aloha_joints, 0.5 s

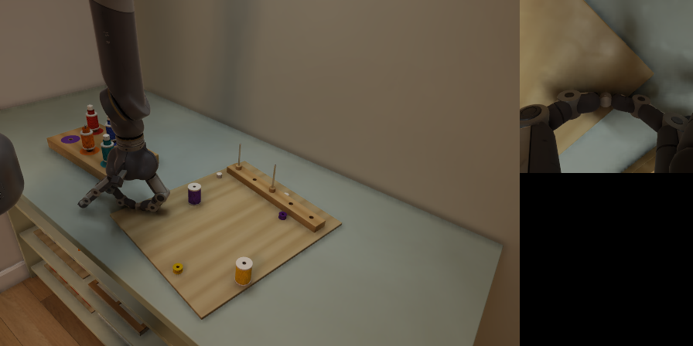R joints -6 54 3 121 -30 6 -78, 463 62 13, 0 0 -100, -37 93 0, 12, tips 0 -20 158, 30 125 157, 0 16 160, -30 121 160. Torso joints 897. Base. Camera -55 -521 606, 76 37 -53, 49 -87 8
[-0.105, 0.943, 0.051, 2.119, -0.518, 0.103, -1.355, 0.08, 0.000, -0.020, 0.158, 0.030, 0.125, 0.157, 0.000, 0.016, 0.160, -0.030, 0.121, 0.160, 0.897, 0.000, 0.000, 0.000]

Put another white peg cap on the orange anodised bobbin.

[-0.090, 0.893, 0.072, 2.141, -0.526, 0.141, -1.366, 0.00, 0.000, -0.011, 0.153, 0.030, 0.110, 0.169, 0.000, 0.002, 0.152, -0.030, 0.111, 0.168, 0.897, 0.000, 0.000, 0.000]
